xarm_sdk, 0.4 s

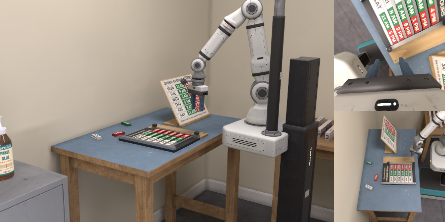R 342 153 173, 0 0 -100, 97 -25 0, 55. Base. Camera -915 1859 669, 63 -74 -24, -76 -65 0
arm.set_servo_cartesian([342.4, 153.4, 173.1, 179.9, -0.2, 75.4])
arm.set_gripper_position(421)
base.move(0.0, 0.0, 0.0)

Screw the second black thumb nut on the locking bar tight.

finish()
